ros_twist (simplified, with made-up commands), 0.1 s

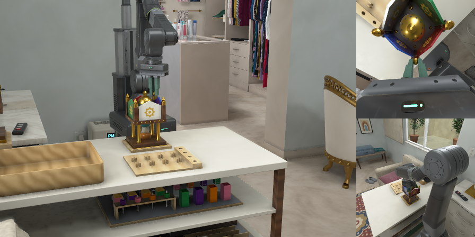R 418 -99 203, 0 0 -100, -77 -64 0, 12. Base. Camera 2105 -822 564, -87 43 -25, 44 90 0

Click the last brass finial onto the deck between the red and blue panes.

twist: {linear: {x: -0.002, y: 0.001, z: -0.034}, angular: {x: 0.00, y: 0.00, z: 0.00}}
gripper: {position: 0.000}
cmd_vel: {linear: {x: 0.000, y: 0.000}, angular: {z: 0.00}}
